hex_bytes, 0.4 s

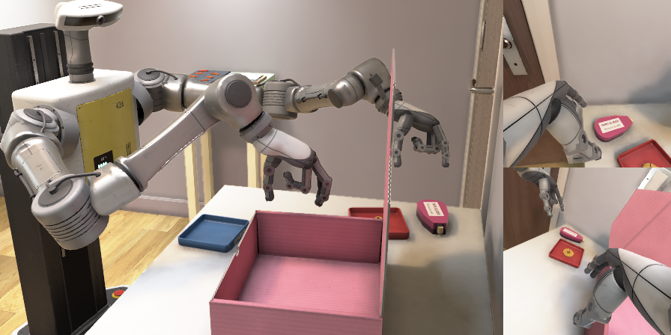R 71 449 1049, 3 99 13, 98 0 -22, 79, tips 11 3 134, 25 98 136, 6 98 136, -11 44 71. L 359 447 1216, -6 81 -59, -99 0 10, 57, tips 10 -1 134, 16 -101 136, 7 -47 80, -11 -43 71. Base. Camera 551, -1 35 94, 100 3 0

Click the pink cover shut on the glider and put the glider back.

8008008008008008003CB8008008008008008008008008008008008007F580B7E480B7EB80172E800800800800800800800800800800800800800800800
